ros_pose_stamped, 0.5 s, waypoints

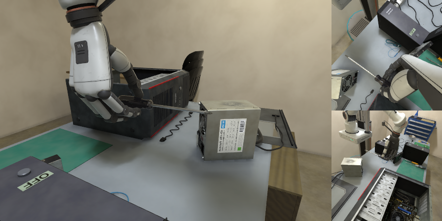R 316 611 178, 73 -6 -68, -68 -11 -72, 24, tips 22 44 176, 30 89 178, 5 89 178, -17 87 173, -40 88 155. Camera -50 318 314, 82 46 -33, 49 -87 -1
pose: {position: {x: 0.3158, y: 0.6110, z: 0.1779}, orientation: {x: -0.676, y: 0.618, z: -0.316, w: 0.247}}
gripper: {position: 0.0242}
thumb: {thumb_x: 0.0218, thumb_y: 0.0439, thumb_z: 0.1762}
index: {index_x: 0.0295, index_y: 0.0894, index_z: 0.1782}
middle: {middle_x: 0.0053, middle_y: 0.0895, middle_z: 0.1777}
ring: {ring_x: -0.0173, ring_y: 0.0873, ring_z: 0.1727}
little: {little_x: -0.0396, little_y: 0.0884, little_z: 0.1554}

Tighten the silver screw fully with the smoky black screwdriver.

pose: {position: {x: 0.2988, y: 0.6407, z: 0.1532}, orientation: {x: -0.845, y: 0.433, z: -0.190, w: 0.248}}
gripper: {position: 0.0095}
thumb: {thumb_x: 0.0193, thumb_y: 0.0640, thumb_z: 0.1702}
index: {index_x: 0.0295, index_y: 0.0770, index_z: 0.1748}
middle: {middle_x: 0.0057, middle_y: 0.0853, middle_z: 0.1756}
ring: {ring_x: -0.0167, ring_y: 0.0823, ring_z: 0.1709}
little: {little_x: -0.0395, little_y: 0.0892, little_z: 0.1555}
